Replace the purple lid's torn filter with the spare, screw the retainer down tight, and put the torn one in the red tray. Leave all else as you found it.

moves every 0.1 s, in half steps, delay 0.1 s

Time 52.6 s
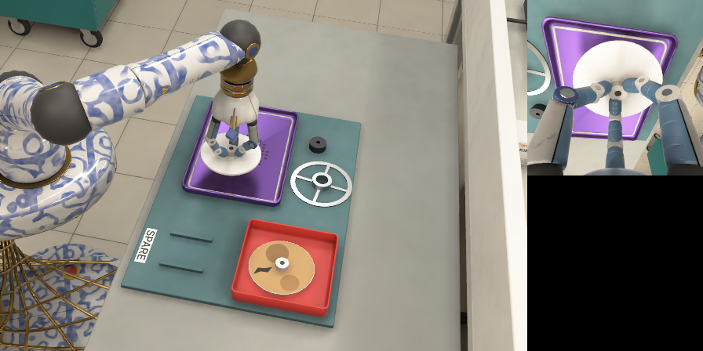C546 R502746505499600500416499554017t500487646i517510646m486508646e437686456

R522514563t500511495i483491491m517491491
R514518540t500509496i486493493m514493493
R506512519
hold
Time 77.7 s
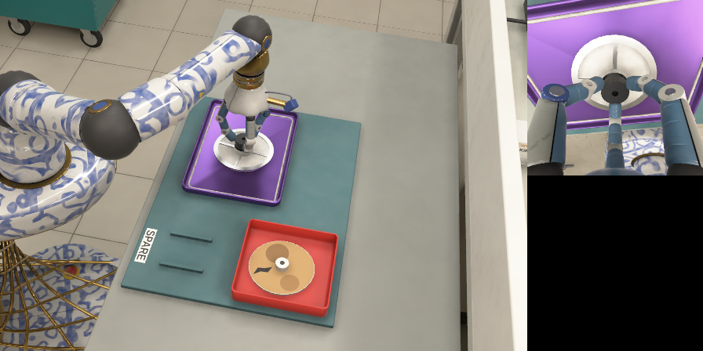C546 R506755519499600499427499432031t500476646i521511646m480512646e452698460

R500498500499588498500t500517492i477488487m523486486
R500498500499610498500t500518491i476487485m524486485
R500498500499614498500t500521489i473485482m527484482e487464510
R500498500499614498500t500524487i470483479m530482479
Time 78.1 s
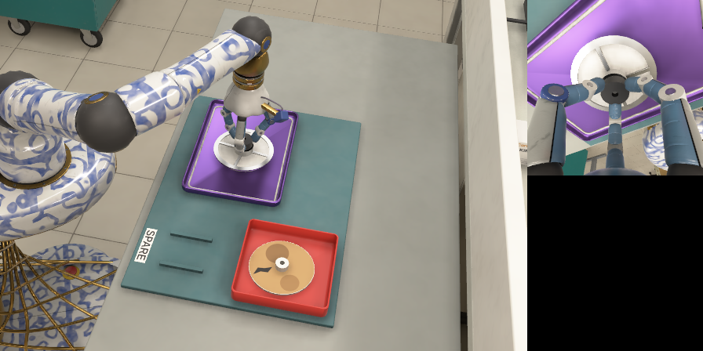C546 R506755519499600500403499478029t500477645i520511645m481511645e450694461

R500498500499612498500t500525486i468483477m531481477
R500498500499614498500i468483478e487462519
R500498500500614500500m531481478
R500498500500614500500
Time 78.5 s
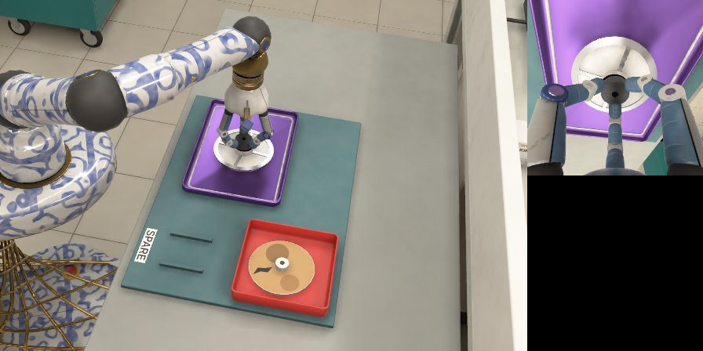C546 R506755519499600500418500557028t500478645i519511645m481511645e447686464

R500498500497614499500e486460528
R500498500497614499500
R500498500497614499500
R500498500499614498500e486464533
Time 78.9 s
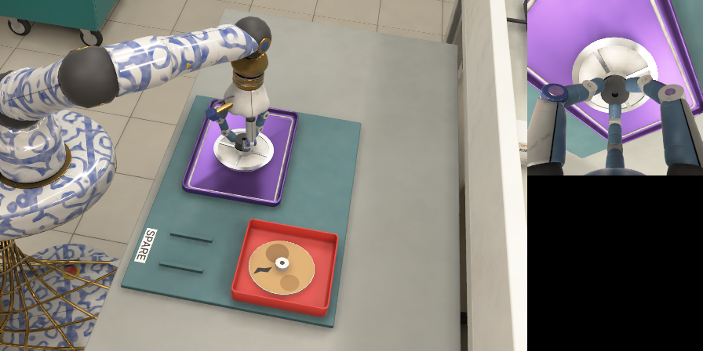C546 R506755519499600500486500599028t500478645i519511645m481511645e444678469

R500498500499612498500
R500498500500612500500
R500498500498614501500e490470535
R500498500497614499500
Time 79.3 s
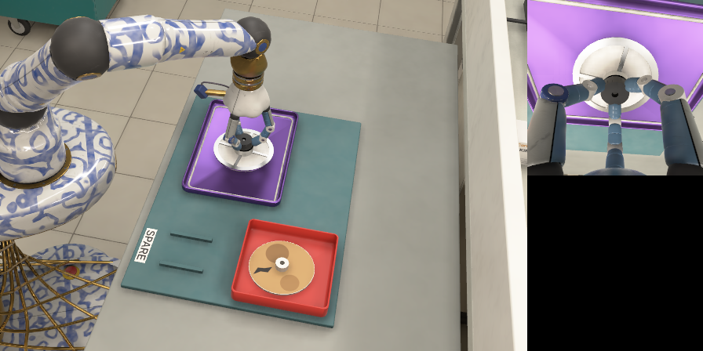C546 R506755519499600500564500577028t500478645i519511645m480511645e440670477

R500498500497614499500
R500498500497612499500e490478535
R500498500500614500500
R500498500499612498500
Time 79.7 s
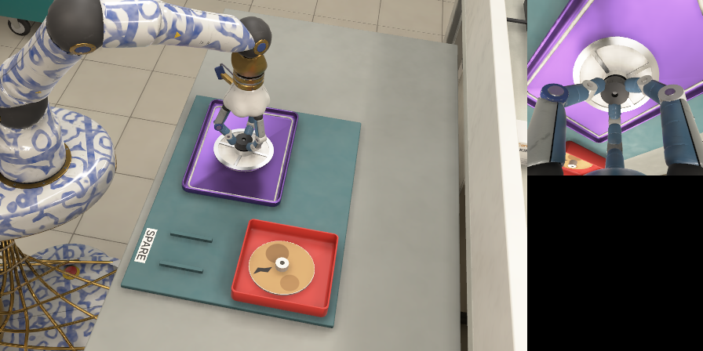C546 R506755519499600499600501505028t500478645i519511645m480511645e438665485

R500500500497614499500
R500500500497614499500i470482479m532482478e494486531
R500498500500612500500
R500500500500612500500
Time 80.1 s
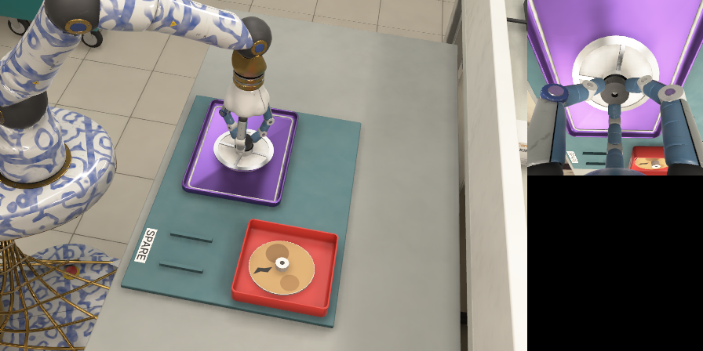C546 R506755519499600500571500429028t500478645i519511645m480511645e437661492

R500500500497614499500
R500500500497614499500e496490526
R500500500497612499500
R500500500500614500500
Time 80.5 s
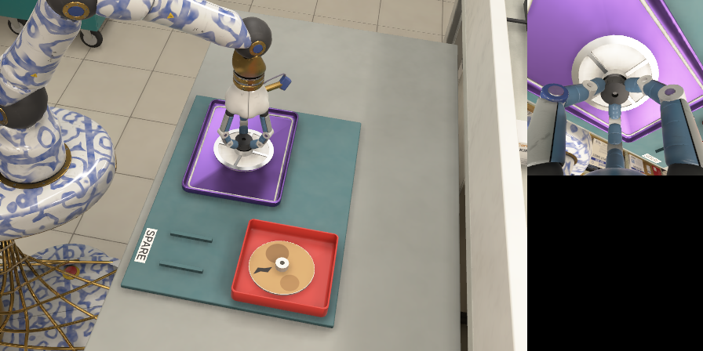C546 R506755519499600500496500400028t500478645i519511645m480511645e436659498

R500500500499612498500
R500500500497614499500e498496519
R500500500498604501500
R500500500500568500500
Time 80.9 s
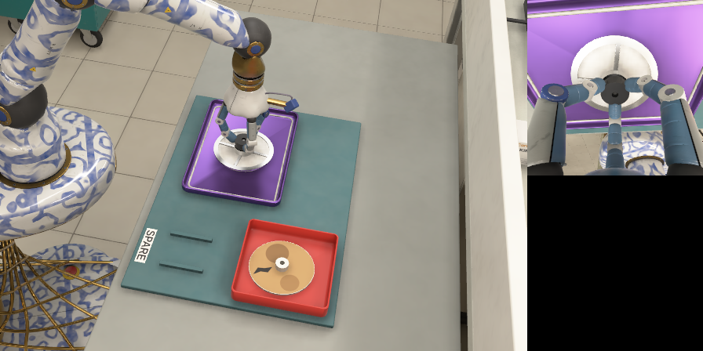C546 R506755519499600500424499435028t500478645i519511645m480511645e435657503

hold
Rt500522488i472483481m529483480
Rt500516493i479487488m523487487
Rt500512495i484490492m518490491
Rt500504499i494496498m506496498
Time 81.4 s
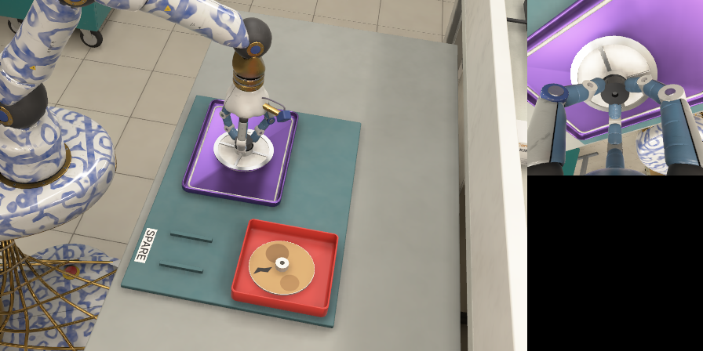C546 R506755519499600500408499461029t500477645i519511645m480511646e435657504

R500502500t500500499i499500500m500501500
R500500500t500499500i501500500m499501500
R500496500500492500500t500499499i501501499
R500496500500454500500t500498500i502501500m499501500
R500498500501414502500t500497500i503502500m497502500
R500500500501392502500i503501500e504506476
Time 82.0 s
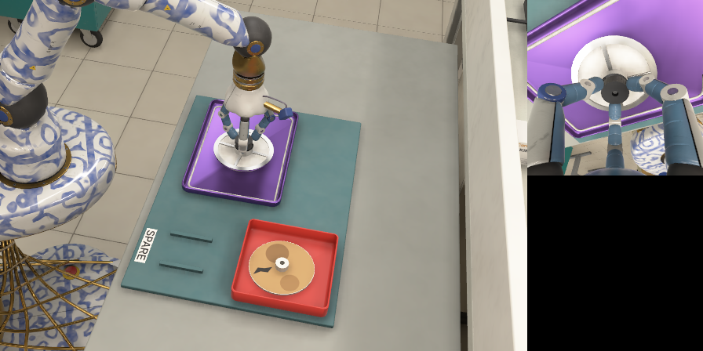C546 R506755519499600500414499448034t500475645i522513645m478512646e435657504

R500500500502388499500t500499500i502501500
R499500498502386499500t500498500i502501500m498501500
R500500500501386502500t500497501i503502501m498501500e505508473
R500500500501386502500m498501500
